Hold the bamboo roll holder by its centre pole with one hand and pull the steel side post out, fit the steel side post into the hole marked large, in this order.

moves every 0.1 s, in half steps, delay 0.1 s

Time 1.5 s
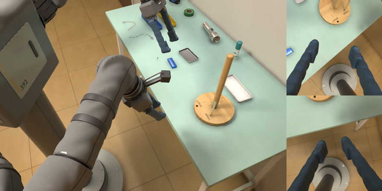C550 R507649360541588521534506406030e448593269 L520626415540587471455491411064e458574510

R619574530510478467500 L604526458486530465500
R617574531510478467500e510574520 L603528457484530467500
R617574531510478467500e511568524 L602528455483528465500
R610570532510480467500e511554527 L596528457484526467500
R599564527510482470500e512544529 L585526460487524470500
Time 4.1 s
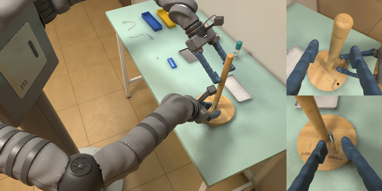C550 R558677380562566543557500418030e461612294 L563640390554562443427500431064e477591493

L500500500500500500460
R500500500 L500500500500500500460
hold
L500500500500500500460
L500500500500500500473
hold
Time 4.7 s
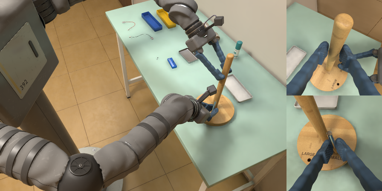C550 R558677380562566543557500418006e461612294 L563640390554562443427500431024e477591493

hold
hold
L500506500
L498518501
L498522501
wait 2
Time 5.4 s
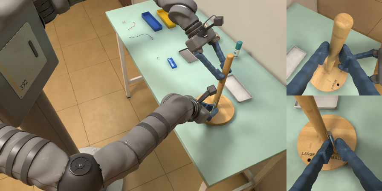C550 R558677380562566543557500418006e461612294 L563640390555561443427501431021e476591493

hold
R501498502
R501494502
R503490500
R503486500
R503482500
R503480500
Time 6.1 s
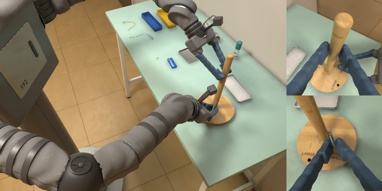C550 R558677380562566542557500418006e462612294 L563640390555561442427501431021e476591493

R500478500
R500478500
R500482500
hold
hold
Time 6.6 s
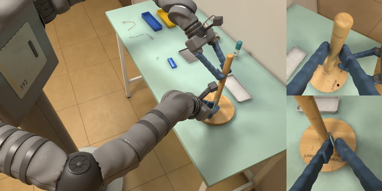C550 R558672381562565543557500418006e462610294 L563640390555561442427501431021e476591493

hold
hold
hold
hold
R500504497
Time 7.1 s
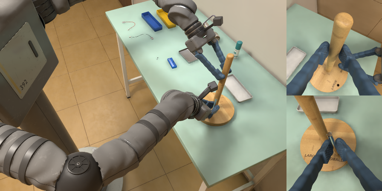C550 R558673381562566543557500418006e462610294 L563640390555561442427501431021e476591493

hold
hold
R502488499
R498476501
R488472514
R473482531
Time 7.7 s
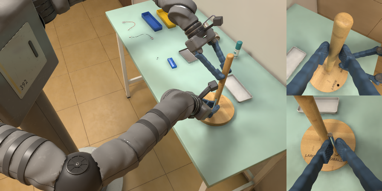C550 R558671380562566543557500418006e462609293 L563640390555561442427501431021e476591493

R456494548
R447500559
R448506557
R455508550
R470510533
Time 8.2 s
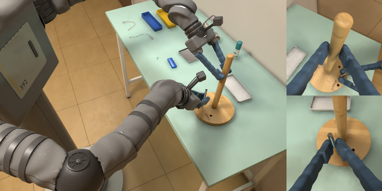C550 R549670390562566542557500418006e462608294 L563640390555560442427501431021e476592493

R482512519
hold
hold
hold
hold
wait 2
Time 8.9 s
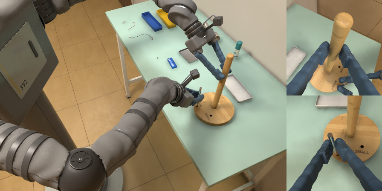C550 R546671393562566543557500418006e462610296 L563640390555560442427501431021e476592493

R503498500
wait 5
R503502500
R503506500
R503510500
R500512500
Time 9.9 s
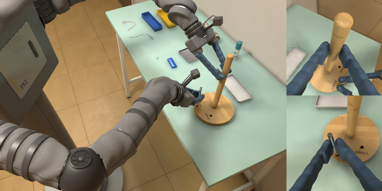C550 R546671393562566543557500418006e463609296 L563640390555560442427501431021e476592493

R500514500
R500516500
R499520498
R499526498
R498530497
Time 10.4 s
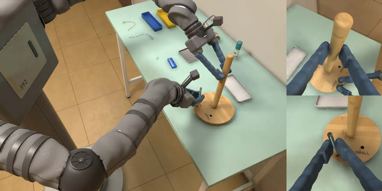C550 R546672393563565543557499418006e462611296 L563640390555560442427501431021e476592493

R499530498
hold
hold
hold
hold
R499514498
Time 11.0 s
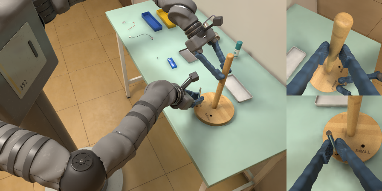C550 R546674393563565543557500418006e462612296 L563640390555560442427501431021e476592493

R499510498
R500504497
R502498499
R502496499
R503492500
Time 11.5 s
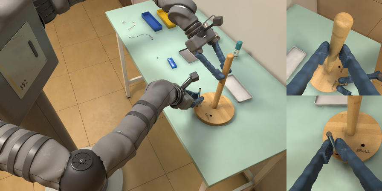C550 R546674393562565543557500418006e462612296 L563640390555560442427501431021e476592493

hold
hold
R502504499
R502508499
R502512499
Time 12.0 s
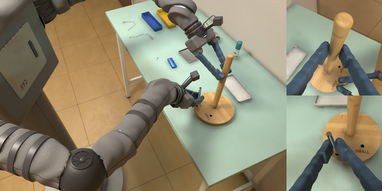C550 R546673393562566543557500418006e462611296 L563640390555560442427501431021e476592493

R500514500
R501516502
R500520500
R502524499
R499530498
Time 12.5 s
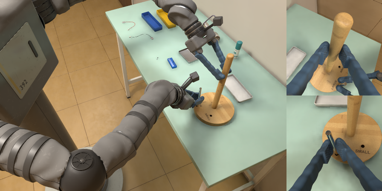C550 R546674393563565543557500418006e462612296 L563640390555560442427501431021e476592493

R499528498
R499524498
hold
hold
hold
R499508498
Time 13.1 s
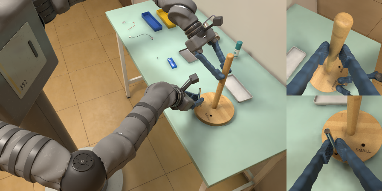C550 R546676393563565543557500418006e462613296 L563640390555560442427501431021e476592493

R499500498
R499494498
R500492500
hold
R500498500
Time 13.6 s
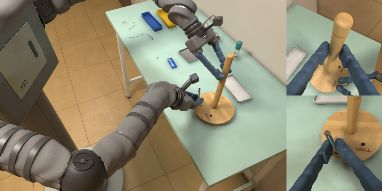C550 R546675393562566543557500418006e462612296 L563640390555560442427501431021e476592493

R500502500
R500504500
hold
hold
hold
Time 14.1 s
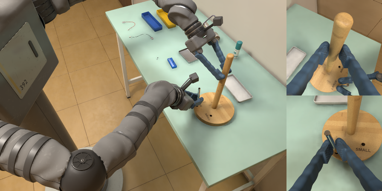C550 R546675393562566543557500418006e462612296 L563640390555560442427501431021e476592493

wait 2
R499502498
R499504498
R500506497
R502508499
R503508500
R503510500
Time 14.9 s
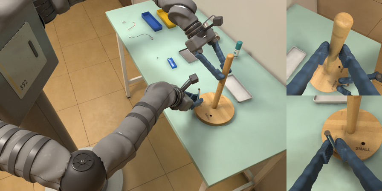C550 R546676393562566543557500418006e462613296 L563640390555560442427501431021e476592493

R504512502
R504514502
R503516500
hold
hold
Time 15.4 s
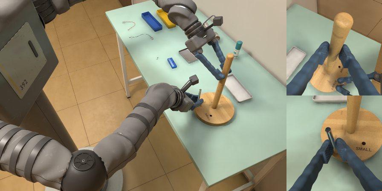C550 R546678393562565543557500418006e462614297 L563640390555560442427501431021e476592493

hold
R500508500
R500512500
R500516500
R500522500
R498524501
R497528500
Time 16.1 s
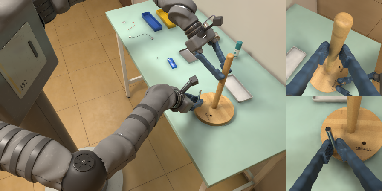C550 R546679393563565543557500418006e462615297 L563640390555560442427501431021e476592493

R499528498
R499526498
hold
hold
hold
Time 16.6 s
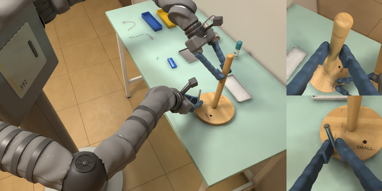C550 R546680393563565543557499418006e462616297 L563640390555560442427501431021e476592493

hold
R499510498
R499504498500502503511
hold
R500502500
hold
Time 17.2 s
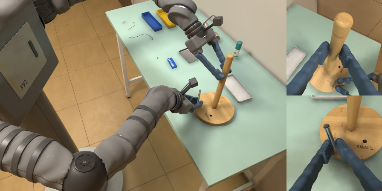C550 R546681393563565543556500417013e462616297 L563640390555560442427501431021e476592493

R501494502
R501470502
R501442502
R504412502
R505398504
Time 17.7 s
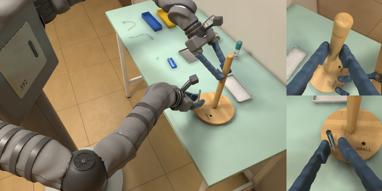C550 R546676393563565542556500417017e462613297 L563640390555560442427501431021e476592493

R508396504
R509406506e503442500
R508434504
R505460504
hold
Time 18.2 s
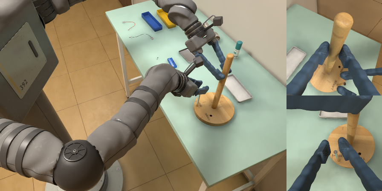C550 R547658394563566542556500417017e463601296 L563640390555560442427501431021e476592493

R503494500
hold
R502500499500500500483
hold
hold
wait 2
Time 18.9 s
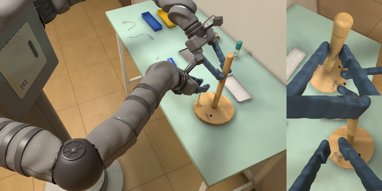C550 R547656394563566542556500417017e463600296 L563640390555560442427501431021e476592493

R501502502
hold
R501510502
R502518499
R500524500
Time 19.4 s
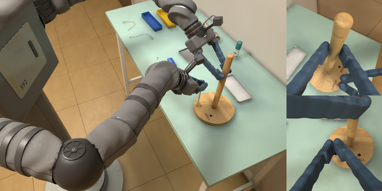C550 R548656394563566542556500417000e463600296 L563640390555560442427501431021e476592493

R500526500
R500526500
R499530498
hold
R499524498
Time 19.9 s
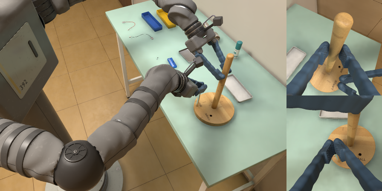C550 R547659394563565543556500417000e463602296 L563640390555560442427501431021e476592493

hold
hold
R499502498 L498512501
R500486500498500504524 L500504500502500503540
R501482502 L500502500502500503540
R501482502 L500502500501500502540
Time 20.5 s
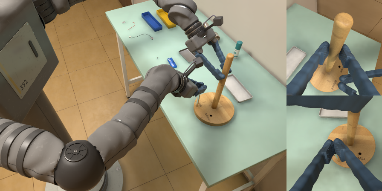C550 R547659394562566542556500417000e463602296 L563640390555561443427501431021e476591493

L500502500500500503540
L500500500500500503540
L500498500500500500522
hold
hold
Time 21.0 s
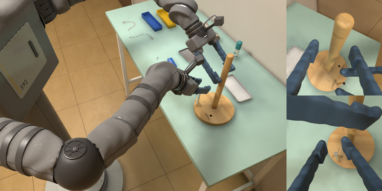C550 R547657394562566542556500417030e463600297 L563640390554562443427500431064e477591493

R498496497 L497498502
R479484486 L482486519
R457470470 L462470539
R430452451 L440452563
R412442441 L427440576
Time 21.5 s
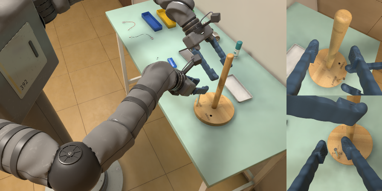C550 R544654391562566542556500417030e462599294 L559637393554561443427500431064e475590496

R415442442 L429444575
R428452452 L440452563
R453470468 L460470540
hold
hold
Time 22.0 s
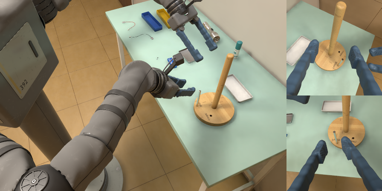C550 R530645382563566542556500417030e455591279 L548628406555561443427500431064e463588510

hold
hold
hold
hold
hold
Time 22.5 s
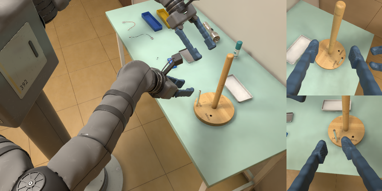C550 R529645381562566542556500417030e454590278 L547628406554561443427500431064e462587510

hold
hold
hold
hold
hold
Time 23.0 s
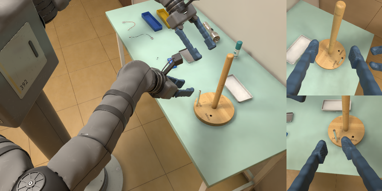C550 R529645381562566542556500417030e454590278 L547628406554562443427500431064e462587510

done
